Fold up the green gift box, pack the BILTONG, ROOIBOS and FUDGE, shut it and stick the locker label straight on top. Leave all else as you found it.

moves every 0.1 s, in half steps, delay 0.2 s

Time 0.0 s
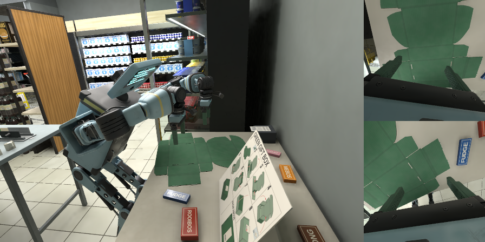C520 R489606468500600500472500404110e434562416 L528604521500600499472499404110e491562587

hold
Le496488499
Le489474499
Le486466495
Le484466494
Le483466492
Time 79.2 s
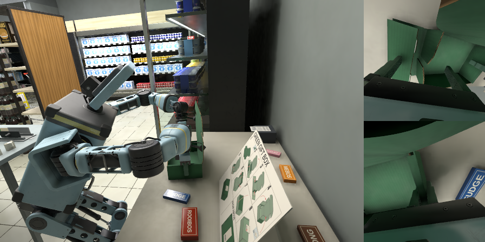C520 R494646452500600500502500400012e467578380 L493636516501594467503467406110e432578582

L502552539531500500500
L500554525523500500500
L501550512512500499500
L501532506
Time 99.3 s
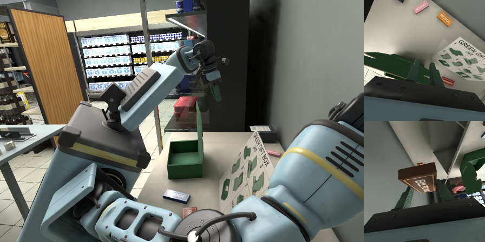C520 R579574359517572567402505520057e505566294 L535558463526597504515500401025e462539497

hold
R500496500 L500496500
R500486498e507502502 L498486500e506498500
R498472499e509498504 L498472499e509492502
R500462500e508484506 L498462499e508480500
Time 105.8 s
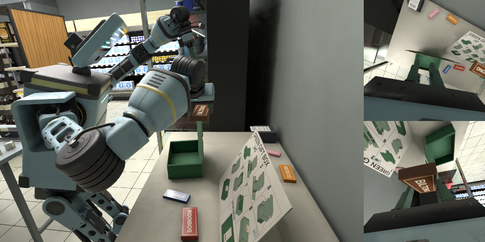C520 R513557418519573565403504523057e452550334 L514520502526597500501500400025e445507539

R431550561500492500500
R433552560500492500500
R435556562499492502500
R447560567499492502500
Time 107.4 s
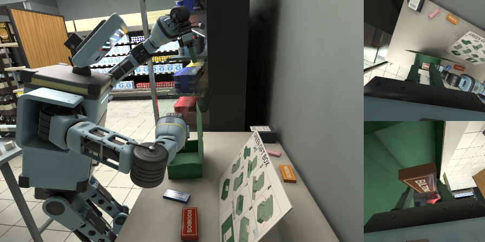C520 R488617480501576565400500501057e472575367 L514520503526597500501500400025e445507539

R507520519500500500500
hold
R502502500
hold
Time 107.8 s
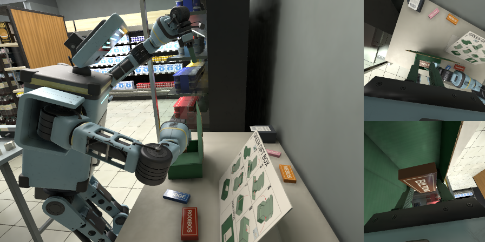C520 R489625488500575566400500501057e473580376 L514520503526597500501500400025e445507539

hold
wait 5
R509528504500498498500
R515558511e496520517
R513576509e492528518
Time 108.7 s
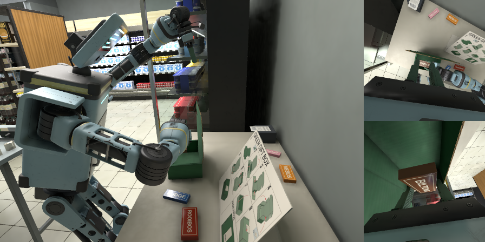C520 R489625488500575566400500501057e473581376 L514520503526597500501500400025e445507539

R509574502
R502564500
R500550498
R500532500
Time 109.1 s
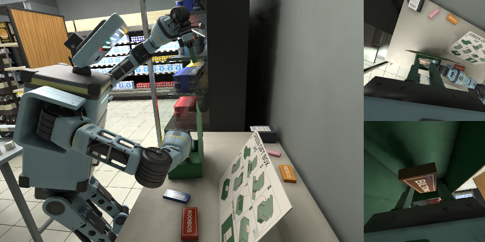C520 R492640489500576565400500500057e471586380 L514520503526597500501500400025e445507539

R500522500500500500515
hold
hold
R500500500
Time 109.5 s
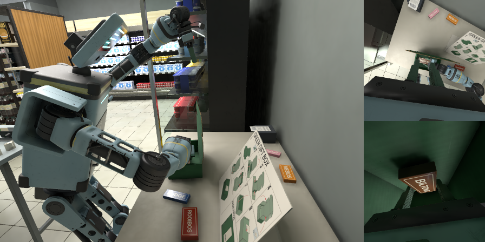C520 R492648489501575566400501500065e469590381 L514520502526596500501500400025e445507539

hold
hold
R498456500
R496412501
R498396500
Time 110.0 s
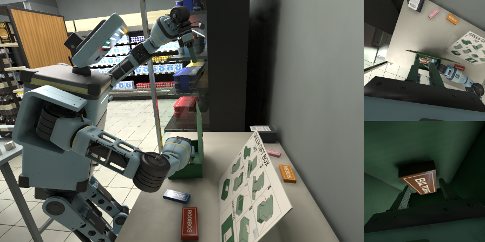C520 R492648489500576565400500500072e469590381 L514520503526597500501500400025e445507539

R492408492498500500511e517452485
R473444459492500502500e507460463
R452486423484500502500
R442506408480502501500
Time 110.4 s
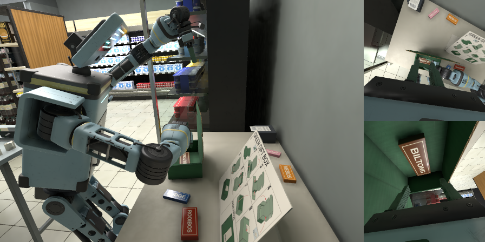C520 R490626488501576565400501500083e473581378 L514520503526596500501500400025e445507539

R441504406480502501500
R439508404480500501500
R439510404480500501500
R439510406480502501500
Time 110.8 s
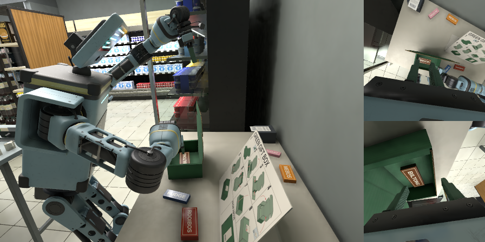C520 R478627468501585553400500502083e470576364 L514520502526596500501500400025e445507539

R442508403480502503500e466476438
R454508398480500503500e461470436
R469508394480500501500e453472436
R495508392478502502500e451470438
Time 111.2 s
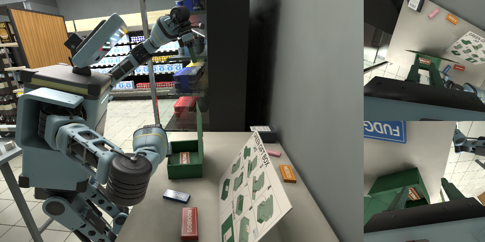C520 R465628446501592540400500503083e463572349 L514520502526597500501500400025e445507539

R523508393478502503500e453468446
R542508399480500503500e458472457
R556506403480500501500e467476467
R561506406480502501500e476480477
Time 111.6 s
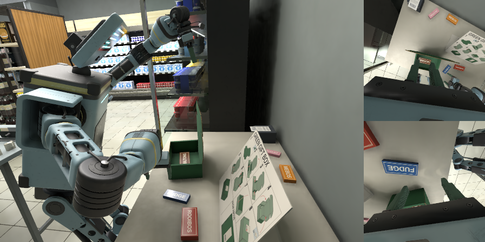C520 R466630423500597526400499504083e452566336 L514520502526596500501500400025e445507539

R561506406480502501500e482482484
R563504408480502501500
R561504408480502501500
R557504415484502500500
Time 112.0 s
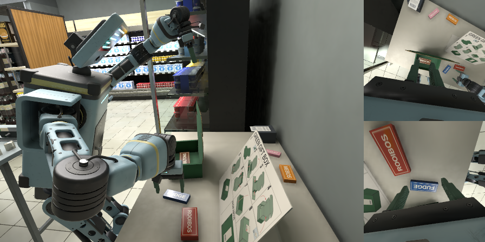C520 R480631403500599511400500505083e446561330 L514520503526597500501500400025e445507539

R551504425490502501500
R535504450494500500500
R518502475
R506500490
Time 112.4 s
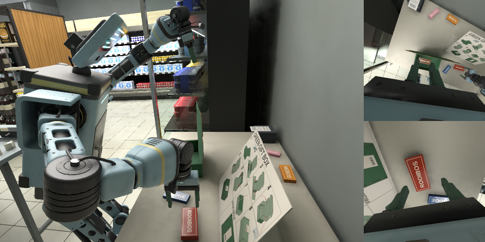C520 R492632385499600501400499506083e444559328 L514520502526596500501500400025e445507539

R501500498
hold
hold
hold
hold
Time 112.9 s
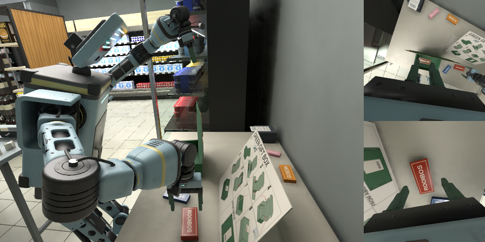C520 R493632383500600500400500506083e443559327 L514520503526596500501500400025e445507539

R506540507500498500497
R510576514500496500500
R509582510
R505566503
R500544498e508508508
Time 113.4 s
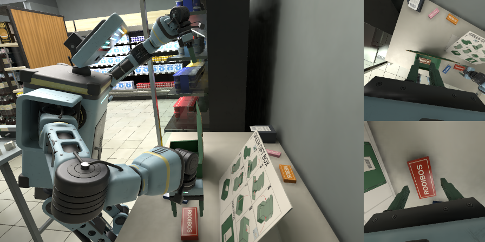C520 R495643385499600500400499504080e446563330 L514520503526597500501500400025e445507539

R500522498e505502505
R500508500
hold
hold
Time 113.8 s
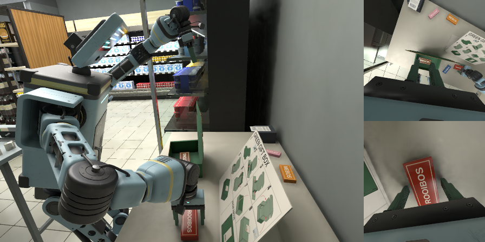C520 R495651385500600500400500504080e448566332 L514519502526596500501500400025e445507539

R500500500500500500460
R500500500500500500460
R500500500500500500460
R500500500500500500460
R500500500500500500490
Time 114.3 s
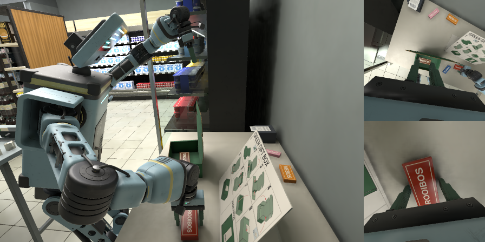C520 R495651385500600500400500504065e448566332 L514520502526597500501500400025e445507539

R500500500500500500490
R500500500500500500490
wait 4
R500466500
R500430500
R500406500
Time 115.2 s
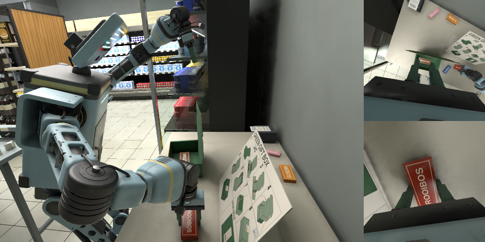C520 R495651385500600500400500504056e448566332 L514520503526597500501500400025e445507539

R497402503
R488404517500498500500
R478414536500494500500
R464444561500482500500e520484514
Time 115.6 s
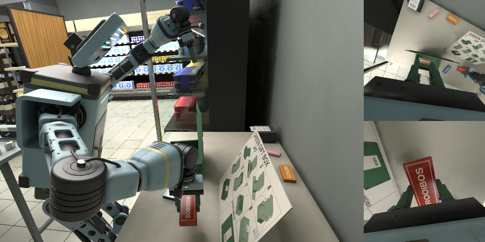C520 R495633385500600500400500504056e445560329 L514520502526597500501500400025e445507539

R452476580499468502500e535494524
R448492589499462502500e543506532
R447498592500460500500e548510542
R446500590500460500500e551510547
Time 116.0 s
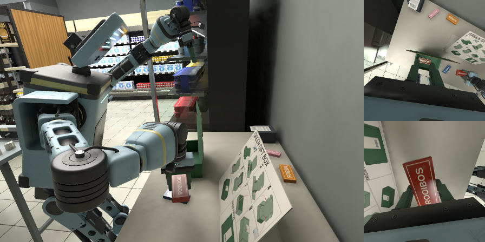C520 R489620395501600500400501494056e449557331 L514519502526596500501500400025e445507539

R446502590500460502500e555508556
R446502590500460502500
R447498592500460500500
R449500593500460500500
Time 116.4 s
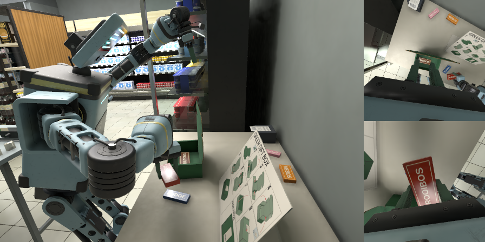C520 R475620417500600499408500460056e460559342 L514520502526597500501500400025e445507538

R458500595502460500500
R476500599502460501500
R493500601500462502500
R515500601500462500500
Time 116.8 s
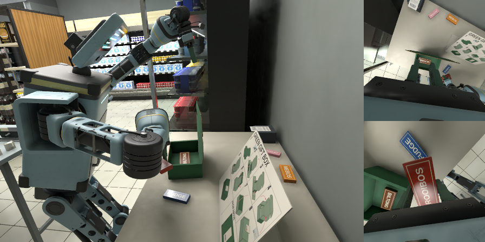C520 R464620438500600500425500434056e472562361 L514520503526597500501500400025e445507538

R535498598500460500500e524490593
R548498593502460500500
R555498587502460500500
R557500587502460500500
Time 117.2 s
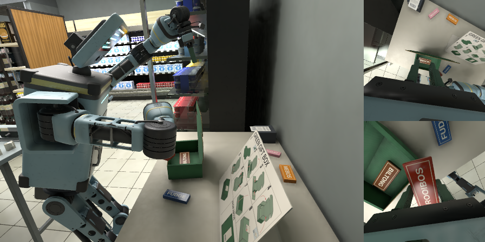C520 R467620460500600499448499415056e479562384 L514520503526597500501500400025e445507538

R559500588502460500500
R559498588501460498500
R556502583501462498500
R546518567500474500500
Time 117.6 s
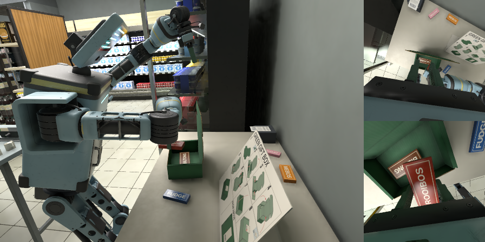C520 R479620479499600500476500403056e480561402 L514520502526597500501500400025e445507539

R534534545500484500500
R521530526501492498500
R511518512501496498500
hold
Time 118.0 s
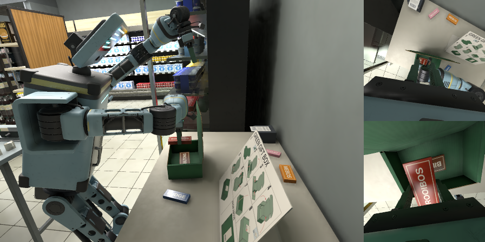C520 R488624494499600499497499400056e478562419 L514520503526597500501500400025e445507539

R502502500
hold
hold
hold
hold
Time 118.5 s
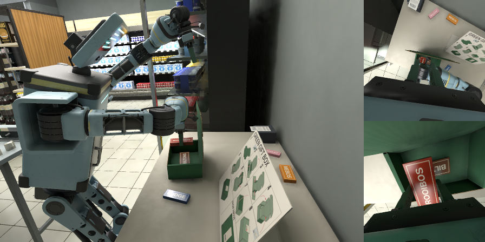C520 R490626496500600500499500400056e477563420 L514520502526596500501500400025e445507539

hold
R509532502
R519566501
R521582501
R519574503
R511552501
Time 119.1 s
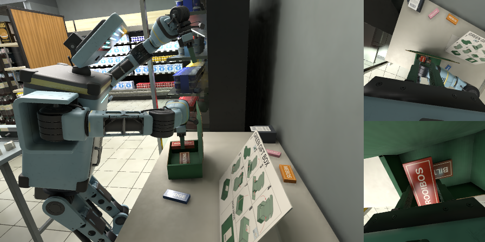C520 R492633496500600500499500400056e476567422 L514520503526597500501500400025e445507539

R502528500
R500512500
R500506500500500500516
hold
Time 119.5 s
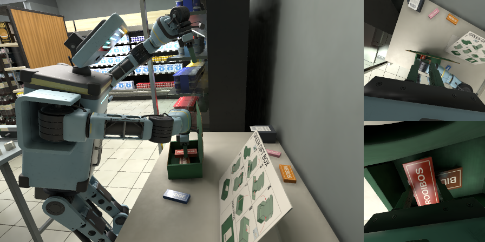C520 R494645496500600500499500400056e474573424 L514520503526597500501500400025e445507539

hold
hold
hold
hold
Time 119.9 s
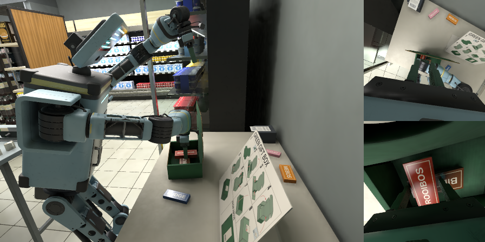C520 R494646496500600500499500400072e473573424 L514520502526597500501500400025e445507539

R500464500
R500428500
R500414500
R497418497500500502497
R497424478
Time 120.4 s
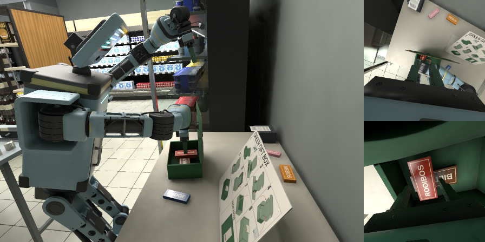C520 R494636496500600500499500400072e475569423 L514520502526596500501500400025e445507539

R493434454
R490462426500506500500
R486488404498512500500
R484500395498516500500
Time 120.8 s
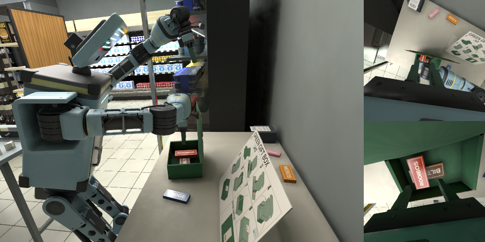C520 R493620490500600501499501400069e479560416 L514520503526597500501500400025e445507539

R483502393500516500500
R483502393500516502500
R482502395499518502500
R482502395498518500500
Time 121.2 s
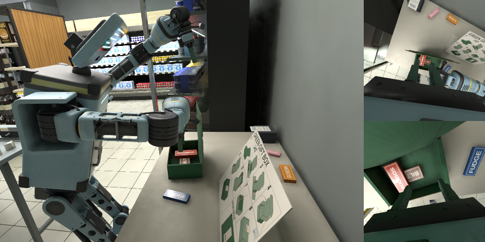C520 R490620470501600500489500401069e481559393 L514520502526596500501500400025e445507539

R483502393500516500500
R483502393500516502500
R484502395499518502500
R482508397498518500500
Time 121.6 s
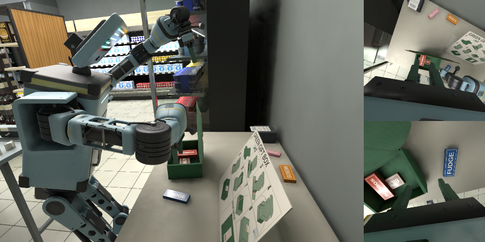C520 R486620443501600501475501403069e476559369 L514520503526596500501500400025e445507539

R484516403500516500500e445496415
R490544435500512500500e462506446
R497566470498510500500
R499556490
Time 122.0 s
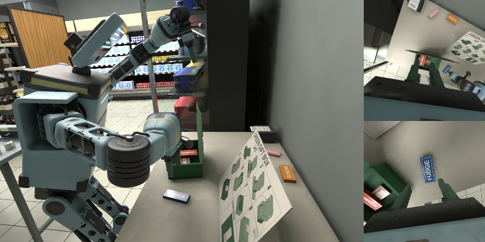C520 R483622422501600501462501407069e465559349 L514519502526596500501500400025e445507539

R501528496500502500500
R500510498
hold
hold
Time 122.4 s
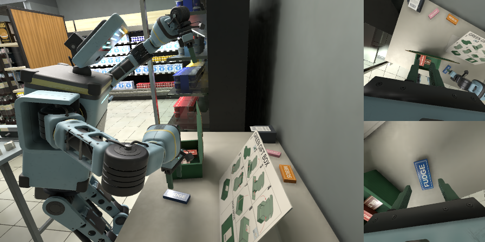C520 R482632419500600500459500409069e463563346 L514520503526597500501500400025e445507539

hold
R499540502498498500500
R497576503498496500500
R496582501
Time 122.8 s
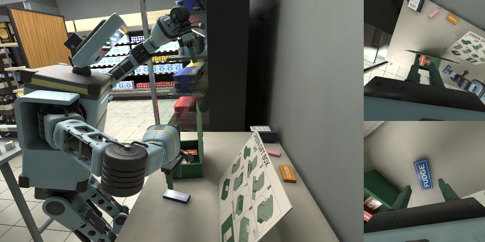C520 R482633420500600500459500409069e463563346 L514520503526597500501500400025e445507539

R500564500
R498544500
R498524500
R500510500
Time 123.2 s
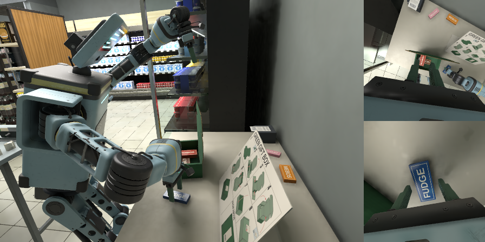C520 R482648420500600499461499408069e463571349 L514520502526597500501500400025e445507539

hold
hold
R500500500500500500460
R500500500500500500460
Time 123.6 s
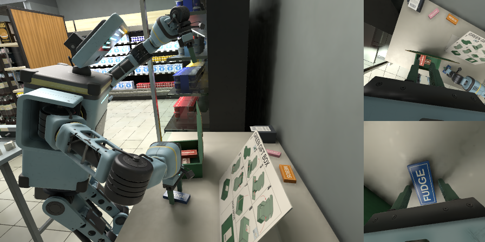C520 R481651420500600500461500408069e463572349 L514520502526596500501500400025e445507539

R500500500500500500460
R500500500500500500460
R500500500500500500490
R500500500500500500490
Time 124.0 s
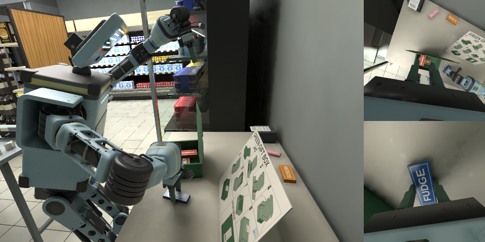C520 R481651420500600499461499408044e463572349 L514520503526597500501500400025e445507539

R500500500500500500490
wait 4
R500466500
R500430500
R500406500e503452487
R499398504500498502500
R503398522500492502500
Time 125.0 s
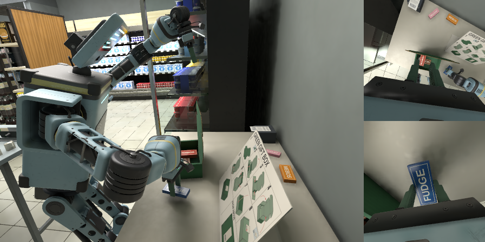C520 R481641420500600500461500408044e463569348 L514520502526596500501500400025e445507539

R507414546500486500500
R515446575498482500500
R518476596498482500500
R519492607500482500500
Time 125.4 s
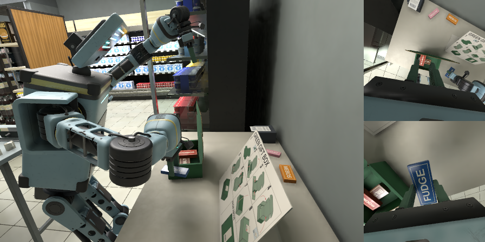C520 R482623425500600500466500406044e466560350 L514520502526597500501500400025e445507539

R519498609502482500500e542498601
R519500607502482500500
R521498606502482500500
R521498606500482500500
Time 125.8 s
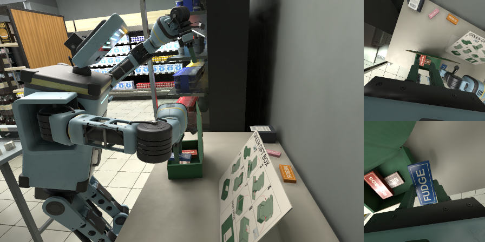C520 R487620450499600499481499402044e477559371 L514520503526597500501500400025e445507539

R518504603500482498500
R515520583501484498500
R510536557502490500500
R508532531502494500500
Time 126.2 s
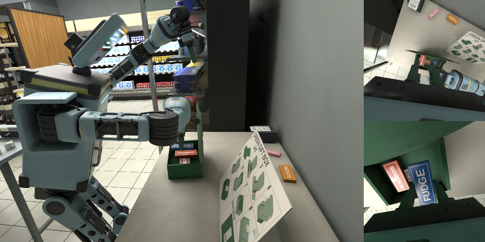C520 R491621473500600499495499400044e481560394 L514520503526597500501500400025e445507538

R504518516
hold
hold
hold
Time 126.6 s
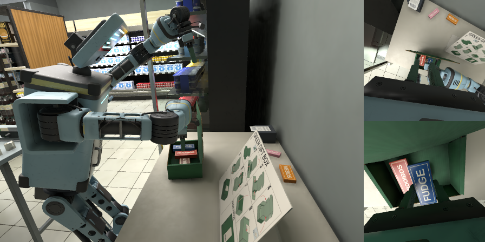C520 R492626479500600500499500400044e480563403 L514520502526597500501500400025e445507539

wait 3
R502532500500498500500
R504566499
R504580499
R506572499
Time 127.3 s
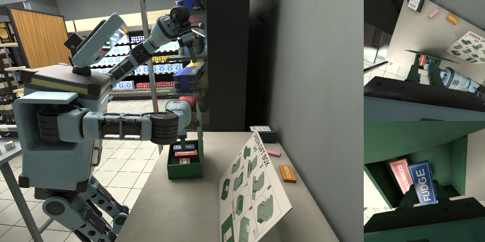C520 R492629479500600500499500400044e480564403 L514519502526596500501500400025e445507539

R504552499
R501528498
R500512500
R500506500500500500516
